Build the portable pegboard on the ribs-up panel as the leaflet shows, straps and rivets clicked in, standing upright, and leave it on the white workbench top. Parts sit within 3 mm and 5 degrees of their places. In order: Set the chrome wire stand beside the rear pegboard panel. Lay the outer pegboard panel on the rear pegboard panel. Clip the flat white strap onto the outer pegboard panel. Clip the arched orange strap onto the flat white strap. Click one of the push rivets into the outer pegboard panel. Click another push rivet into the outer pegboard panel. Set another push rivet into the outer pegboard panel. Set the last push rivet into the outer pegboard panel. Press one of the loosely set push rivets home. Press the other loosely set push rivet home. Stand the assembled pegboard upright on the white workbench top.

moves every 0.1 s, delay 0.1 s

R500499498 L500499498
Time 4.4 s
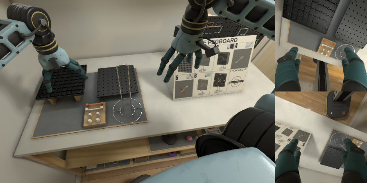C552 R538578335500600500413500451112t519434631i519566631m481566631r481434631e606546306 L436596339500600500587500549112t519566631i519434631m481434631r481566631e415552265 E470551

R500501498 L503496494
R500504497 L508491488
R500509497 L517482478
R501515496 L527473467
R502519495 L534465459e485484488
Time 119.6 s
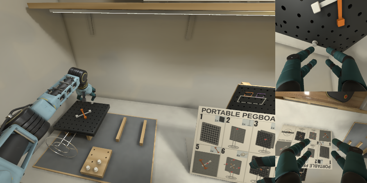C535 R582586286502594534400500505055t519464631i519535631m481536631r481464631e626544206 L427625414489590543403500475028t519520631i519476634m481481631r481520631e421579314 E521534

L520489445500490500500i500504498m500501500
L524492436499489500500
L526494431499488499500
L527494430499487499500
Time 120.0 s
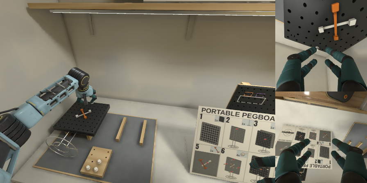C535 R582586287502594534400500505055t519464631i519535631m481536631r481464631e626544206 L432621401485589543406500466020t519518631i519482631m481482631r481518631e409579308 E521534

L527495429499487499500
L527495429498487499500
L527495429498487499500
L527495429498487499500
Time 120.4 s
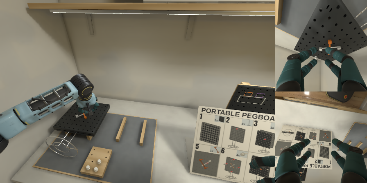C535 R582586287502594534400500505055t519464631i519535631m481536631r481464631e626544206 L440619381480589541411501454020t519518631i519482631m481482631r481518631e401577300 E521534

L527497430499487500500
L526500431499487500500
L525509434499487500500
L524519437499488500500
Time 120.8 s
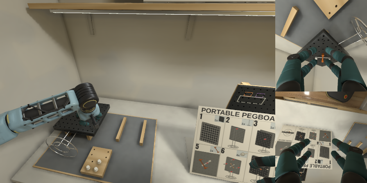C535 R582586287502594534400500505055t519464631i519535631m481536631r481464631e626544207 L448618360475589538418501443020t519518631i519482631m481482631r481518631e397575297 E521534

L522529440499488500500
L521535443499489499500e510519502
L519539450499490499500
L516539458499492499500
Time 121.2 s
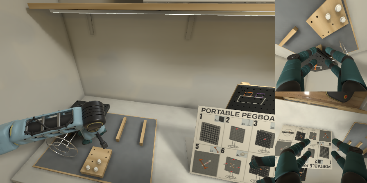C535 R582586287502594534400500505055t519464631i519535631m481536631r481464631e626544207 L454625341470589534425501433020t519518631i519482631m481482631r481518631e399580297 E521534

L511535471
L506528483
L502519492
L501512497
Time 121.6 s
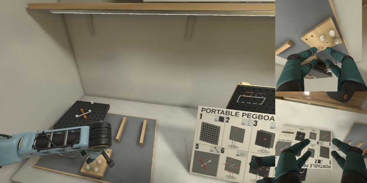C535 R582586287502594534400500505055t519464631i519535631m481536631r481464631e626544207 L458636331469589532430501428020t519518631i519482631m481482631r481518631e401585297 E521534

hold
hold
hold
hold
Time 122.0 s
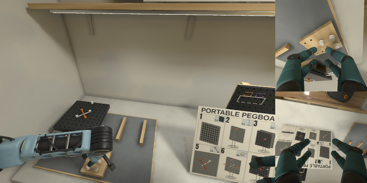C535 R582586287502594534400500505055t519464631i519535631m481536631r481464631e626544207 L459639330469590532430501428020t519518631i519482631m481482631r481518631e401587297 E521534

hold
hold
hold
L499500500
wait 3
L498503499
L498507499500499501500
L497512499
L498514499
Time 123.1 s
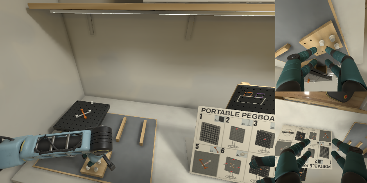C535 R582586287502594534400500505055t519464631i519535631m481536631r481464631e626544207 L458640331469590531430501428020t519518631i519482631m481482631r481518631e401587297 E521534

L498514499
L499511499
hold
L500503499500500500500
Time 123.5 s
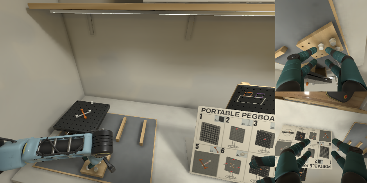C535 R582586287502594534400500505055t519464631i519535631m481536631r481464631e626544207 L458644331468589531431500428020t519518631i519482631m481482631r481518631e401588296 E521534

hold
Lt500494500i500504500m500504500r500495500
hold
Lt500494500i500504500m500504500r500495500
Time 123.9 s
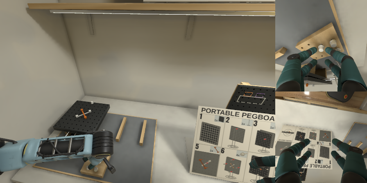C535 R582586287502594534400500505055t519464631i519535631m481536631r481464631e626544207 L458645331468589531431500428018t519517631i519483631m481482631r481517631e402588296 E521534

Lt500496500i500505500m500504500r500495500
Lt500499500i500502500m500504500
Lt500496499i500504499m500503499r500497499
Lt500492496i500511495m500509496r500491495
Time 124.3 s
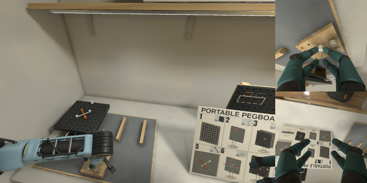C535 R582586287502594534400500505055t519464631i519535631m481536631r481464631e626544207 L458645331468589531431500428010t519512632i519486631m481487631r481511631e402588296 E521534

Lt500487494i500517492m500515493r500485492
Lt500489495m500512494
Lt500489495i500518492m500511495r500489495
Li500519491
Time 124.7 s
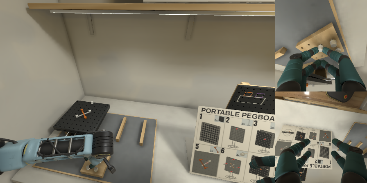C535 R582586287502594534400500505055t519464631i519535631m481536631r481464631e626544207 L458645331468589531431500428007t519510631i519487631m481493628r481505628e402588296 E521534

Lt500488494
Lm500511494r500489494
hold
hold
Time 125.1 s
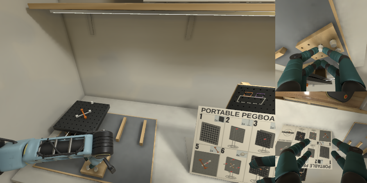C535 R582586287502594534400500505055t519464631i519535631m481536631r481464631e626544207 L458645331468589531431500428007t519510630i519487631m481494628r481505628e402588296 E521534

L499495499
L499490499
L499482499
L499475499
L497465501
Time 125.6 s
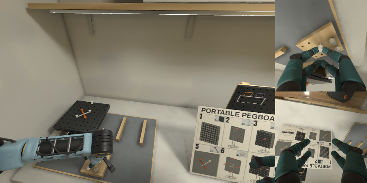C535 R582586287502594534400500505055t519464631i519535631m481536631r481464631e626544207 L458643331468589531431500428007t519510630i519487631m481494628r481505628e401588296 E521534

L494456505500501500500
L486449512500502500500
L477447520500504501500
L468450528500505501500
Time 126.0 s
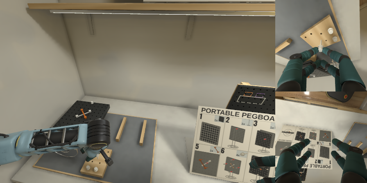C535 R582586287502594534400500505055t519464631i519535631m481536631r481464631e626544207 L456631332468590531430500428007t519510630i519487631m481494628r481505628e399583297 E521534

L462456533500506500500
L456469539500506500500t500489496
L452481543500507500500
L448491546500507500500
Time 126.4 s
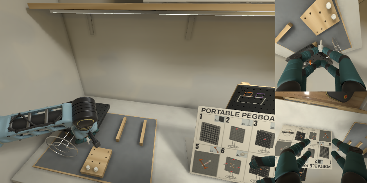C535 R582586287502594534400500505055t519464631i519535631m481536631r481464631e626544207 L446617342470590533426500432007t519510630i519487631m481494628r481505628e393570293 E521534

L446497547501508500500
L447500547501508500500
L450501544501508501500
L460504534501506501500
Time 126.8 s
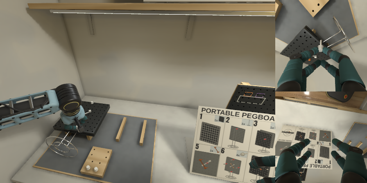C535 R582586287502594534400500505055t519464631i519535631m481536631r481464631e626544207 L431616356473590534421500438007t519510631i519487631m481494628r481505628e389561287 E521534

L472507524501504501500
L484509513
L493510505
L498510501t500489495i500518491m500510495r500490495
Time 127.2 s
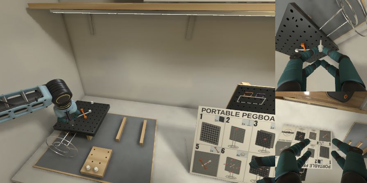C535 R583586287502594534400500505055t519464631i519535631m481536631r481464631e626544207 L421617365474590536418499443007t519510631i519487631m481494628r481505628e388560285 E521534

L500509499
L500507499
L500506499
L500505499
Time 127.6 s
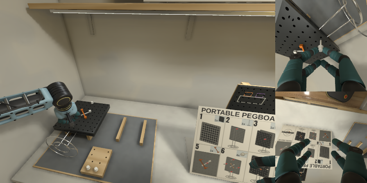C535 R582586287502594534400500505055t519464631i519535631m481536631r481464631e626544207 L420620366474590536418499443007t519510631i519487630m481494628r481505628e388560286 E521534

hold
L500502498
hold
hold
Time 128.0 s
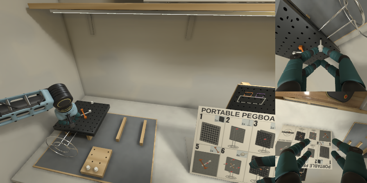C535 R582586287502594534400500505055t519464631i519535631m481536631r481464631e626544207 L420622366474590536418499443007t519510631i519487630m481494628r481505628e388561286 E521534

L500499499
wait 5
L501499499
hold
hold
hold
L500500498
hold
L500501498
hold
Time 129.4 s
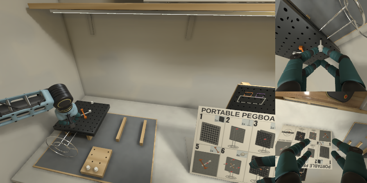C535 R582586287502594534400500505055t519464631i519535631m481536631r481464631e626544207 L420622366474589536418499443007t519510631i519487630m481494628r481505628e388561286 E521534

L500502499
L500502499
L500503499
L500504499
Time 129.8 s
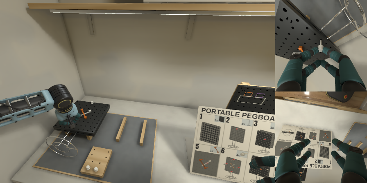C535 R582586287502594534400500505055t519464631i519535631m481536631r481464631e626544207 L420623366474589536418499443007t519510631i519487630m481494628r481505628e388561286 E521534

L500504498
L501503498
hold
hold
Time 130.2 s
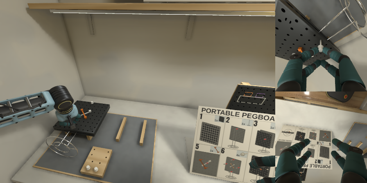C535 R582586287502594534400500505055t519464631i519535631m481536631r481464631e626544207 L420624366474589536418499443007t519510631i519487630m481494628r481505628e388561286 E521534

L500500499
hold
hold
hold
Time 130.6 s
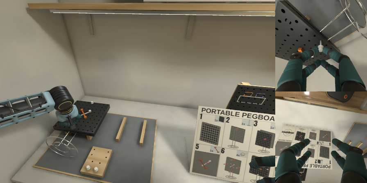C535 R582586287502594534400500505055t519464631i519535631m481536631r481464631e626544207 L420624366474589536418499443007t519510631i519487630m481494628r481505628e388561286 E521534

L500501499
L500502499
L500505499
L500506499
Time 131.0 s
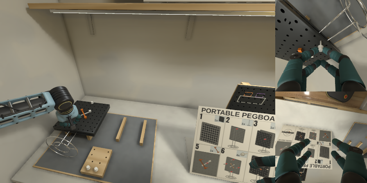C535 R582586287502594534400500505055t519464631i519535631m481536631r481464631e626544207 L420625366474589536418499443007t519510631i519487630m481494628r481505628e388562286 E521534

L500508499
L500508499
L500508499
L500508499
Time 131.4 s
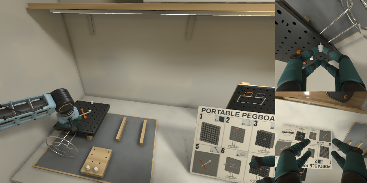C535 R582586287502594534400500505055t519464631i519535631m481536631r481464631e626544207 L420627366474590536418499443007t519510631i519487630m481494628r481505628e389562287 E521534

L500507499
L500505499
hold
hold
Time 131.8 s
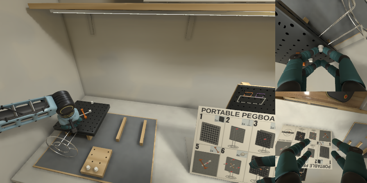C535 R583586287502594534400500505055t519464631i519535631m481536631r481464631e626544207 L420629366474590536418499443007t519510631i519487630m481494628r481505628e389563287 E521534

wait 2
Lt500494497i500510496m500506497r500494497
Lt500501500i500501500m500499500r500499500
Lt500502500i500498500m500498500r500502500
Lt500504500i500496500m500496500r500504500
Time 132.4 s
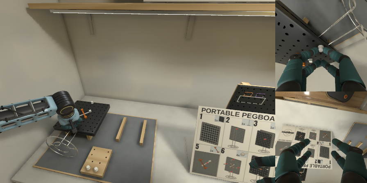C535 R582586287502594534400500505055t519464631i519535631m481536631r481464631e626544207 L420630366474590536418499443008t519511631i519487630m481493629r481505628e389563287 E521534

Lt500508500i500492500m500493501r500510501
Lt500508500i500492500m500492502r500511502
Lt500505500i500497500m500492502r500509502
Lt500501500r500506501
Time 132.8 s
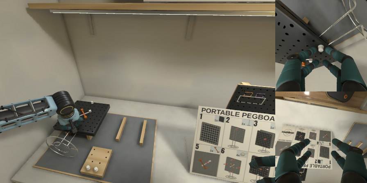C535 R582586287502594534400500505055t519464631i519535631m481536631r481464631e626544207 L420630366474589536418499443023t519519631i519480631m481486629r481513629e389563287 E521534

L500497498m500496501r500504501
L500493498
L498490496
L494488493500501499500
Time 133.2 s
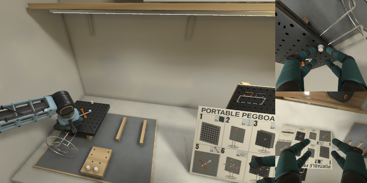C535 R582586287502594534400500505055t519464631i519535631m481536631r481464631e626544207 L420629366474589536418499443024t519520631i519480631m481481631r481519631e389563287 E521534

L491490491
L489493490
L491498492
L494503495
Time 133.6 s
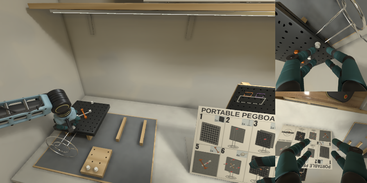C535 R582586287502594534400500505055t519464631i519535631m481536631r481464631e626544207 L418626364475590537418500443024t519520631i519480631m481480631r481520631e387558284 E521534

L497507497
L499510498
L500512498i500500501
L499513498
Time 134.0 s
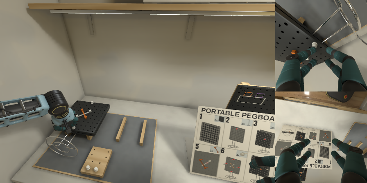C535 R582586287502594534400500505055t519464631i519535631m481536631r481464631e626544207 L417627363475590537418501443023t519520631i519480630m481480631r481520631e387557283 E521534

L499513498i500499502
L498513498i500498502
Li500497503
hold
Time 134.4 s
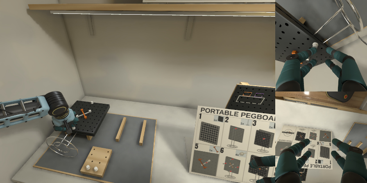C535 R582586287501594534400500505055t519464631i519535631m481536631r481464631e625544208 L417628364476589538418502443022t519520631i519482629m481480631r481520631e386557284 E521534

Li500495504
hold
Li500494505
L498511498
L498509499i500493505
L498505499
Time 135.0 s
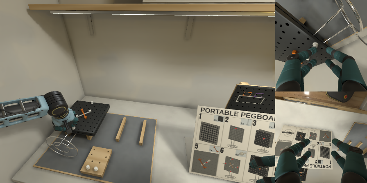C535 R582586287501594534400500505055t519464631i519535631m481536631r481464631e625544208 L417627364477590538418503443022t519520631i519482630m481480631r481520631e386557284 E521534

L498501499
L498498499499501502500i500492504
L498497499
L500494498i500493502
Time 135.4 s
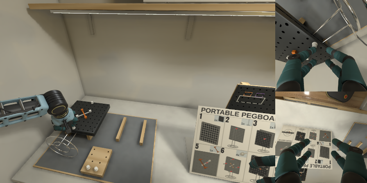C535 R583586287502594534400500505055t519464631i519535631m481536631r481464631e626544207 L417626363476590537418501443023t519520631i519480633m481480631r481520631e387556283 E521534

L503489496
L512485488500498501500t500498500i500502498m500501500r500499500
L524483475500496501500i500506497
L536485463500495500500
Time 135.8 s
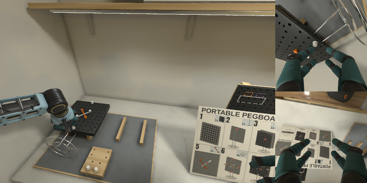C535 R583586287502594534400500505055t519464631i519535631m481536631r481464631e626544206 L418624361475590537418501443026t519519631i519477633m481481631r481519631e387555282 E521534

L545487455500493500500m500501500
L550489450500493500500
L553491448500492500500
L552494448500492500500
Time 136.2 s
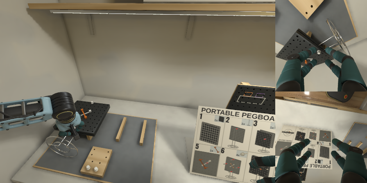C535 R582586287502594534400500505055t519464631i519535631m481536631r481464631e626544207 L431620348473590535422500438021t519518631i519481631m481482631r481519631e387555283 E521534

L551499449500492500500
L547511452500493500500e519547528
L544525456500494499500e523552526
L538538462500494499500e525552522
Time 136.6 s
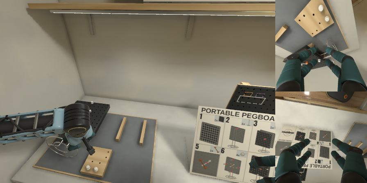C535 R582586287502594534400500505055t519464631i519535631m481536631r481464631e626544207 L446620333470589533427501432021t519518631i519481631m481482631r481519631e390566289 E521534

L532545468
L524544475499497500500
L515537484499498500500
L508526491
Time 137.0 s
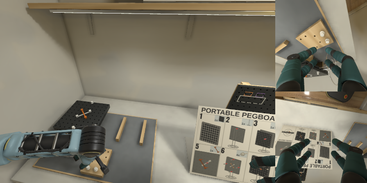C535 R582586287502594534400500505055t519464631i519535631m481536631r481464631e626544207 L456633324469590532430501429021t519518631i519481631m481482631r481519631e397581295 E521534

L503517495
hold
L500504499
hold
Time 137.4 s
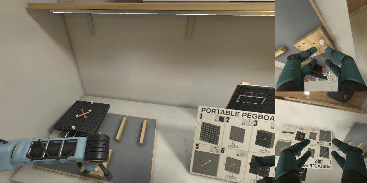C535 R582586287502594534400500505055t519464631i519535631m481536631r481464631e626544207 L457639323468590531431500428021t519518631i519481631m481482631r481519631e399585295 E521534

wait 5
L499500499
hold
hold
L499500499
hold
hold
L499503499
L498507498
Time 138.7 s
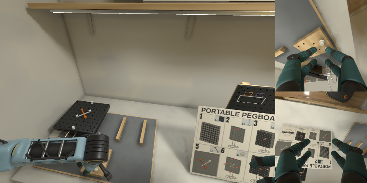C535 R582586287502594534400500505055t519464631i519535631m481536631r481464631e626544207 L457639323468590531430500428021t519518631i519481631m481482631r481519631e399585295 E521534

L498512498
L498515498501499500500
L498514499
L499511499
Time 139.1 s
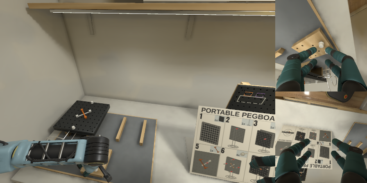C535 R582586287502594534400500505055t519464631i519535631m481536631r481464631e626544207 L457642322468590531431500428021t519518631i519481631m481482631r481519631e399586294 E521534

L499507499500500500500
hold
hold
L500500499t500495500i500505500m500505500r500496500
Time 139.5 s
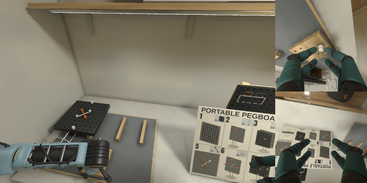C535 R582586287502594534400500505055t519464631i519535631m481536631r481464631e626544207 L456645322468590531431500428021t519518631i519481631m481482631r481519631e399587294 E521534

hold
Lt500495500i500505500m500505500r500496500
Lt500496500i500505500m500505500r500496500
Lr500496500
